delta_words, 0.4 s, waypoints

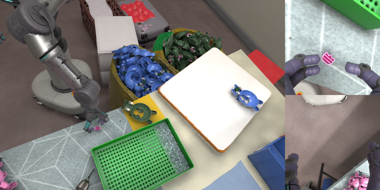R -403 445 423, 0 100 0, 95 0 -32, 83, tips 0 -50 96, 8 49 97, -8 49 97. L -72 654 225, 14 94 -30, -65 -14 -75, 27, tips 0 20 84, 8 -19 84, -8 -19 85. Camera 689, 12 86 49, 99 -14 0

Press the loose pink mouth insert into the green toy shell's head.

R right 0 L left 1 up 3 away 4 tipaway 8 ccw 31 tipleft 11t500501500i500500500m500500500
